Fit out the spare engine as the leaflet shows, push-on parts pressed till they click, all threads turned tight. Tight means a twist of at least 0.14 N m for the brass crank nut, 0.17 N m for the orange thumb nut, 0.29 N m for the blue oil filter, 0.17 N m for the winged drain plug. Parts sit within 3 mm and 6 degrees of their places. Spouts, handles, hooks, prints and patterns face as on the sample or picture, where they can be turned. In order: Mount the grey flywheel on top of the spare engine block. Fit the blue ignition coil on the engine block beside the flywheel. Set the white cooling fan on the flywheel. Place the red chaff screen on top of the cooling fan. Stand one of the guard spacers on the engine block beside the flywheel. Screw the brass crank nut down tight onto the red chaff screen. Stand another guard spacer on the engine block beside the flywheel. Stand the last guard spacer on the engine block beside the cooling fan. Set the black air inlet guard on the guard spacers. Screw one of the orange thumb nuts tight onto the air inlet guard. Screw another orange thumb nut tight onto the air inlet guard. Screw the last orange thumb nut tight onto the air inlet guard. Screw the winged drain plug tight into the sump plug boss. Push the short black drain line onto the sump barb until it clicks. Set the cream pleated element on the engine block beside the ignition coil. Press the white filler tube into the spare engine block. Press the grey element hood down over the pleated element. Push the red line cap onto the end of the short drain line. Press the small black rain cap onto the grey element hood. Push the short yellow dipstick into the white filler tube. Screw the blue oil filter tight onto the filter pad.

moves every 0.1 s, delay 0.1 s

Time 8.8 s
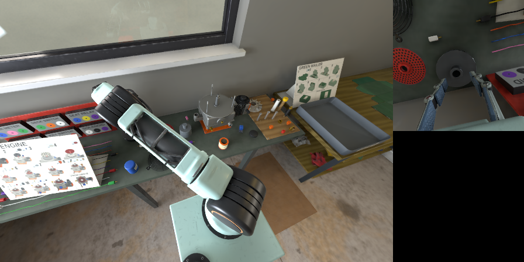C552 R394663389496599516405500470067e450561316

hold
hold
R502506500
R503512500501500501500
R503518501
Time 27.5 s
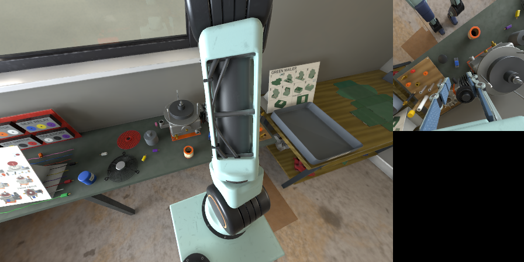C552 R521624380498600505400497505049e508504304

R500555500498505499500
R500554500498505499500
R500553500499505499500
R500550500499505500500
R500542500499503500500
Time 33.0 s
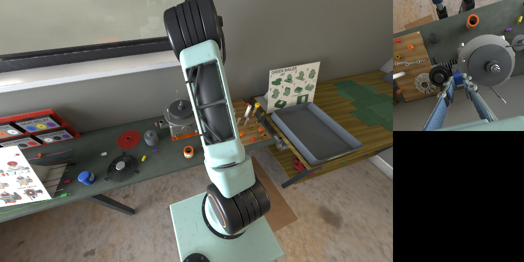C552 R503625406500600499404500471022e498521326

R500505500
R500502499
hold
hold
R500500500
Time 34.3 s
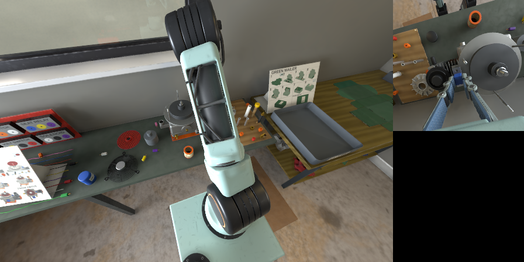C552 R503630406500600499404500470022e498522327

R500506499
R500506500
R500506500
R500505500
R500505500
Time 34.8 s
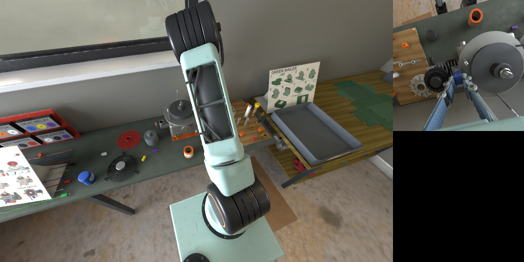C552 R503633406500600499404500470022e498523328

R500505500
R500505500
hold
hold
R500501500500500500517
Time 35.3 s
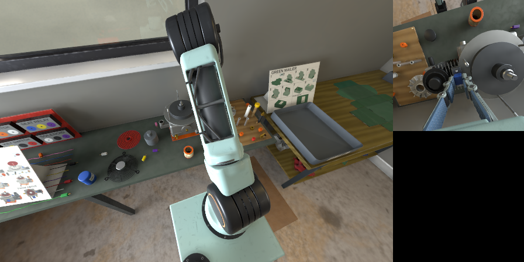C552 R503635406500600500404500470022e498524329

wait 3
R500500500
hold
hold
R500499500
R500494500
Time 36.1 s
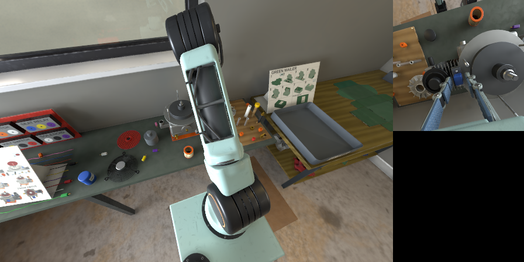C552 R503636406500600500404500470039e498524329

R500486500500500500522
R500474500
R503467502501500500500
R516475510502501501500
R531491518503502501500
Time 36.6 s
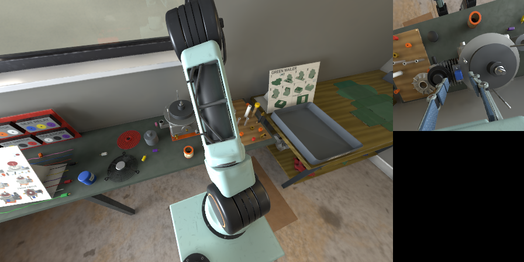C552 R504625406500600501404500470062e499520326

R541506525503503501500
R542515526503502501500
R543518527503502500500
R544518526504502500500
R543518526504502501500e520522520
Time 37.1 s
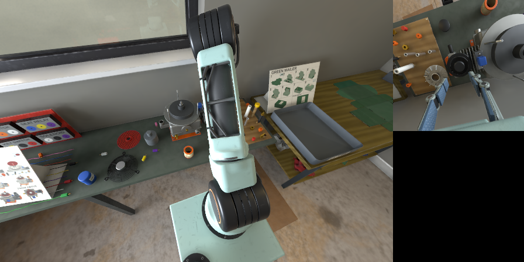C552 R524628419498600506403500474061e509527335

R544518526504502501500
R542518526504502501500
R541519525504502501500
R536527522504502500500
R526537517504502500500
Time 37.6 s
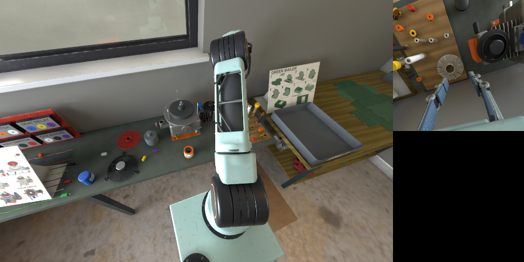C552 R550639434497599512402499478061e526545347

R513544509
R504546503503501500500
R500541501
R499533500
R499522500
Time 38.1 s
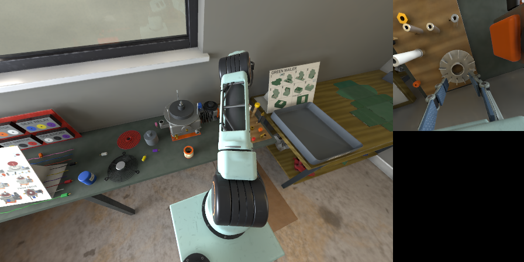C552 R555660437496599516402500480061e530555351

R499513500
R500505500
R500501500
hold
hold
R500505501500501501500
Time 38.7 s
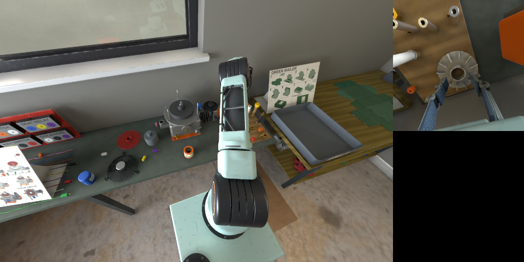C552 R555667438497599517402500480061e530559352

R500511501
R501518501
R501521501501500500500
R501518500
R500512500
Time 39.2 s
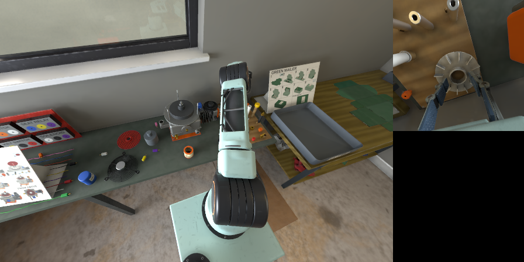C552 R555674438496598517402499481061e531564353

R499506500
hold
hold
hold
hold
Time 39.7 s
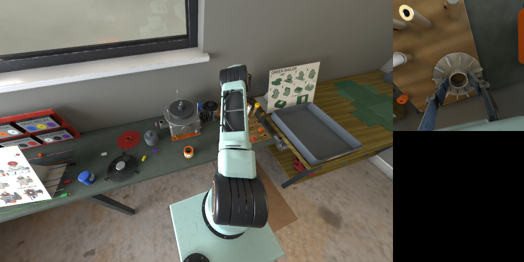C552 R555677438496598517402499481061e531565354

R500500500500500500490
R500500500500500500490
R500500500500500500490
R500500500500500500460
R500500500500500500460
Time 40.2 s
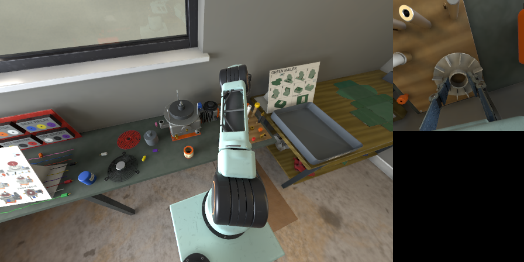C552 R555677438496598517402499481051e531565354

R500500500500500500490
R500500500500500500490
R500500500500500500490
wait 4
R500494500
R500485500
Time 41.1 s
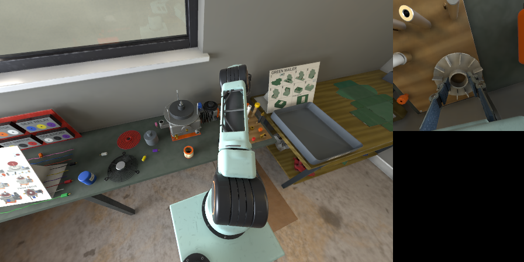C552 R555677438496598517402499481050e531565354

R500471500
R500458500e494477495
R500449500499501500500
R500446500
R501444500500501500500
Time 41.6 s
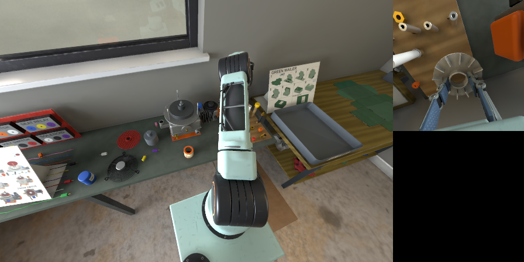C552 R555657438496598517402499482050e529555351

R501443500500501500500
R499444499500501500500
R495447498
R485452492499501500500
R472462485499502500500
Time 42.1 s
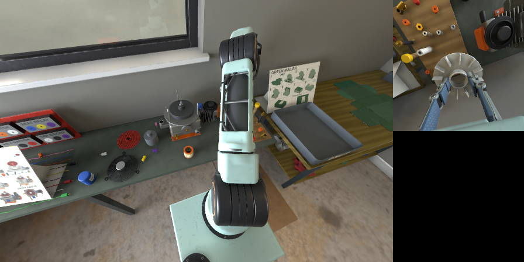C552 R554627437496598518401499483050e528540345

R460474479500502500500
R453484476e467469475
R451488475499502500500
R451489475499502500500
R452490475
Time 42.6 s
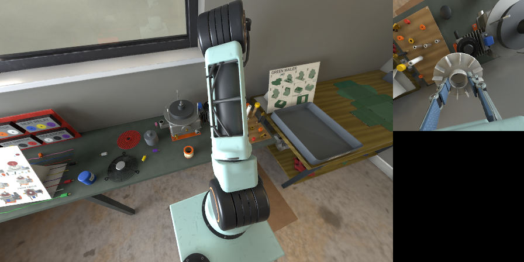C552 R531615425497598518401500487050e513524332

R452490475499501500500
R451489475499502500500
R452489475
R451489475500501501500
R452489475500502501500
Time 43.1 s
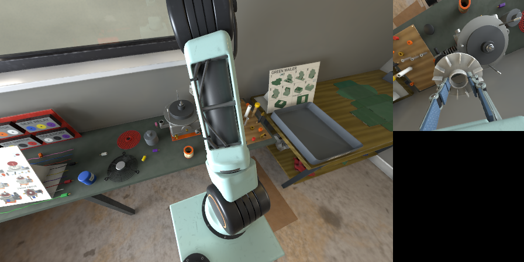C552 R504610411498598518401500489050e501513318

R451489475
R452491475499501500500
R460504479499501500500e484498485
R470518484500502500500
R483528492
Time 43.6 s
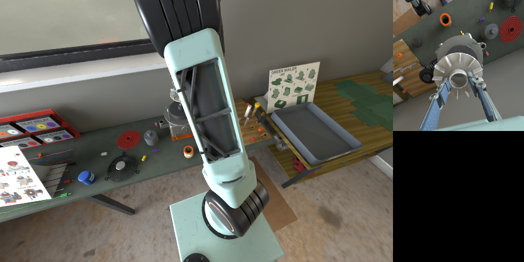C552 R480608399499598517400500492050e493508306

R495530497
R500523500
R500514501
R500506500
hold
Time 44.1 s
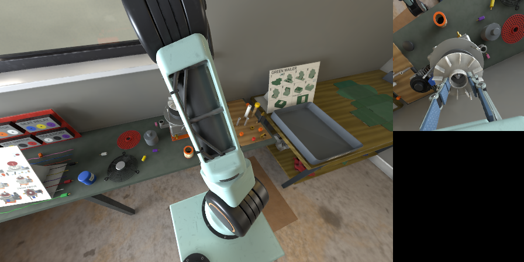C552 R477620398499598518400500493050e489511308

hold
hold
R500500500
R500503500
R501505500500499500500
R501506500
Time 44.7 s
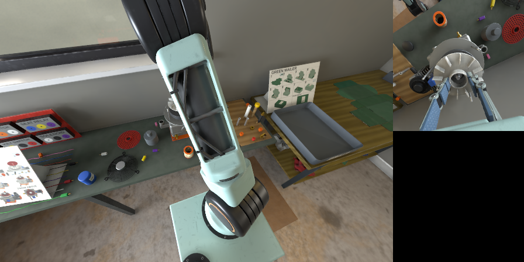C552 R477621398499598518400500493050e489511308

R500505499
R499505499
R499505500500499500500
R500506500
R500506500
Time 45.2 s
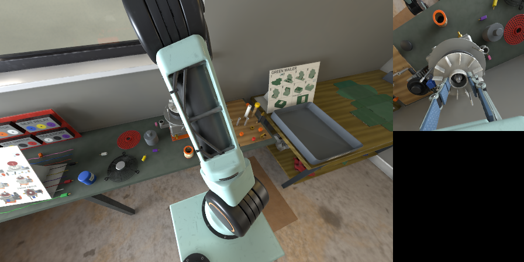C552 R478624398498598518400500492050e489512309

R500505500
R500505500
R501505500
R501506500
R500506500
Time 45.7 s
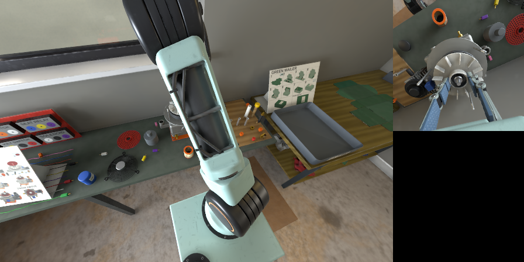C552 R478627398498598518400500492050e488513310

R500505500
R500505500
R500505500
R500505500
hold
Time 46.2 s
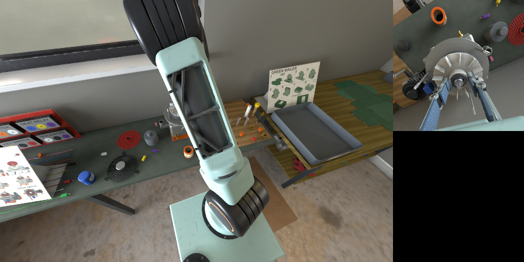C552 R478630397498598518400500492050e488514312

hold
R500501500500500500511
hold
hold
hold
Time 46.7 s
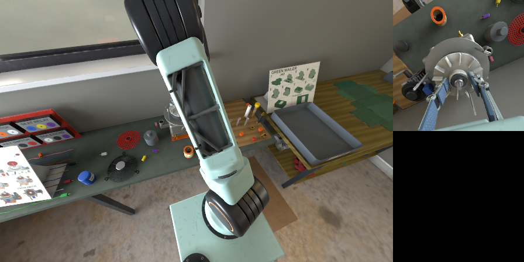C552 R478631397498598517400499492061e488514312

hold
hold
R500493500
R500485500
R500471500500500500503
R498461499
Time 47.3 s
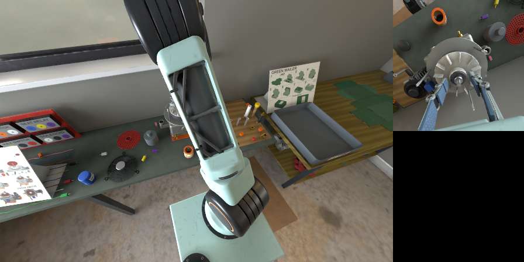C552 R477624398498598518400499492061e489512309

R489459497
R477465494500501500500
R464491491
R456517489
R453530489
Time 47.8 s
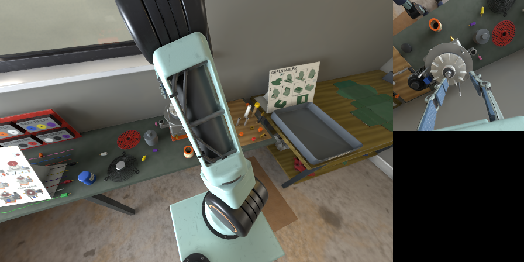C552 R466612395498598518400499492064e489509304

R453532488500501500500e470517501
R455531488500501500500
R455531488
R454531489
R455531489500501500500
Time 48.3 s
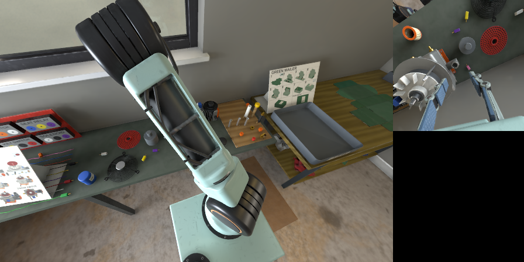C552 R438631388499599517400500494064e471521305

R455531488
R454531488
R455530488500500501500
R455530489
R455530489
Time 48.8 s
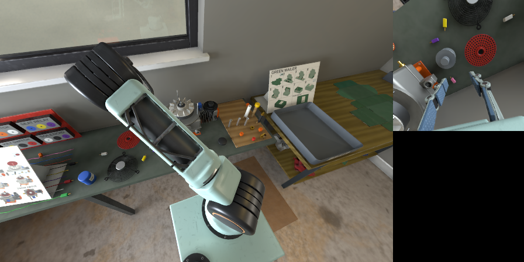C552 R414648382500599517400501495064e456536306

R454531488
R456531488500501501500
R460529490
R469529492
R481527495
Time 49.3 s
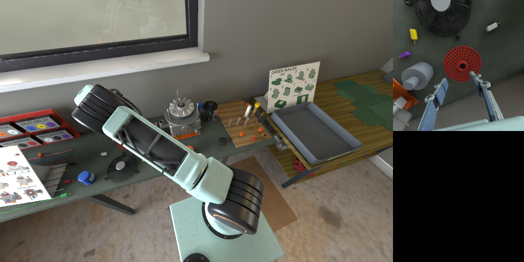C552 R393663376500599516400500496064e447553306

R491521498
R497512500
R500505500
hold
R500500500
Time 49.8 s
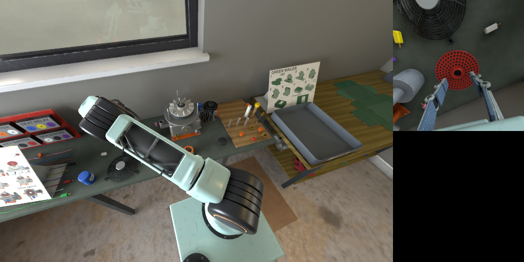C552 R389671375499599516400500496064e444562307

hold
R500501501
R500504500
R501509500
R501515500
R501518500
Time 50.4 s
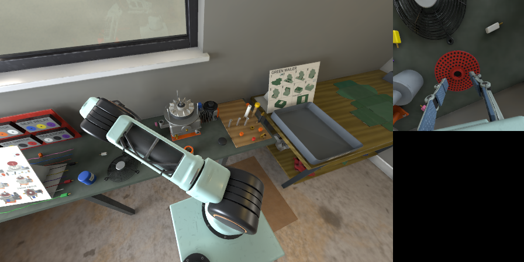C552 R390675375499599516400500496064e444564308

R500514500501500500500
R500509500
hold
R500501500
hold
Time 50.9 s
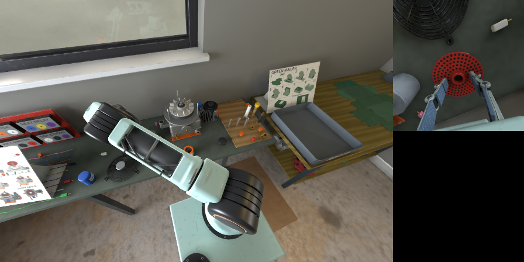C552 R390679375499598517400500496064e443567308

hold
R500500500500500500460
R500500500500500500460
R500500500500500500460
R500500500500500500460
R500500500500500500460
R500500500500500500490
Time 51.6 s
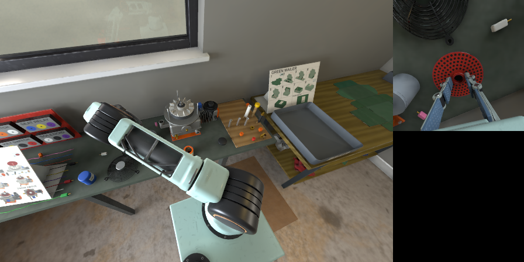C552 R390679375499598517400500496038e443567308

R500500500500500500490
R500500500500500500490
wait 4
R500494500
R500486500
R500473500e500485495
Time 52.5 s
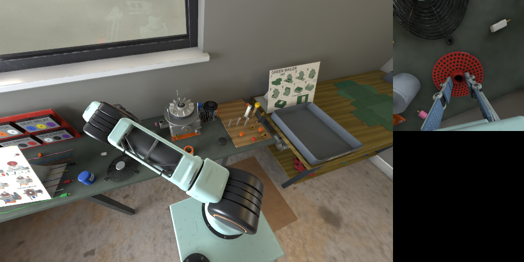C552 R390676375499598517400500496037e444565307

R500463500
R500453500
R500448499
R501447499
R500446500
